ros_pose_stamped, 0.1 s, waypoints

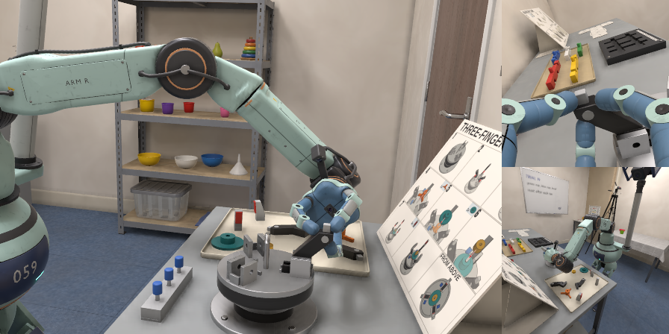R 587 -76 132, -3 -100 -6, -67 6 -74, 19, tips 0 -16 145, 17 9 145, -15 9 145. Base. Camera 584 -693 372, -17 96 -24, 98 19 4
pose: {position: {x: 0.5866, y: -0.0763, z: 0.1325}, orientation: {x: 0.252, y: -0.683, z: 0.636, w: 0.257}}
gripper: {position: 0.0191}
thumb: {thumb_x: 0.0000, thumb_y: -0.0162, thumb_z: 0.1448}
index: {index_x: 0.0168, index_y: 0.0087, index_z: 0.1449}
middle: {middle_x: -0.0151, middle_y: 0.0088, middle_z: 0.1447}
base: {forward: 0.0000, left: 0.0000, turn_left: 0.000}

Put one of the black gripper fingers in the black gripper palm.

pose: {position: {x: 0.5863, y: -0.0764, z: 0.1321}, orientation: {x: 0.247, y: -0.685, z: 0.638, w: 0.251}}
gripper: {position: 0.0233}
thumb: {thumb_x: 0.0000, thumb_y: -0.0192, thumb_z: 0.1448}
index: {index_x: 0.0188, index_y: 0.0107, index_z: 0.1449}
middle: {middle_x: -0.0181, middle_y: 0.0108, middle_z: 0.1447}
base: {forward: -0.0002, left: -0.0004, turn_left: 0.000}
